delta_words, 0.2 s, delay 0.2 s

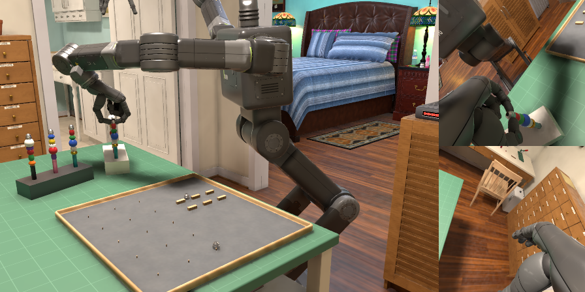R -382 -55 1679, 0 100 0, -97 0 -26, 96, tips 15 -12 123, 21 106 124, 4 106 125, -13 107 122, -28 104 102. L -315 281 1204, 0 100 1, -96 0 -28, 2, tips 18 -34 106, 19 -57 108, 7 -45 63, -10 -42 56, -22 -42 51. Base. Camera 423, 0 28 96, 100 1 0

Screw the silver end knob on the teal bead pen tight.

R right 0 L right 0 tipaway 0 open 5t500504501i500496500m500500500r500500500l500500500 B500500500
